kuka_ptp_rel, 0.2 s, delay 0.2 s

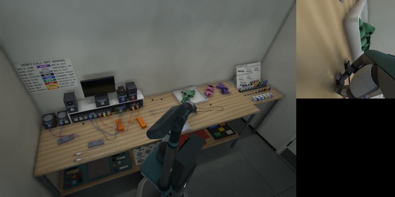R joints 80 57 79 -9 -55, 168 -735 14, -41 -50 -76, 77 -64 0, 5, tips 15 33 124, 16 63 126, 6 44 64. Torso joints 575. Base. Camera -243 586 1282, 49 -58 -66, -74 -67 3

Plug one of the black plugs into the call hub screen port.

PTP_REL {A1 -0.01, A2 -1.86, A3 0.21, A4 1.69, A5 0.00}
GRIP(0.0)
SET_thumb({thumb_x -0.4, thumb_y -7.1, thumb_z 2.5})
SET_index({index_x -1.3, index_y 5.5, index_z 2.4})
SET_middle({middle_x 0.1, middle_y 1.0, middle_z -0.5})
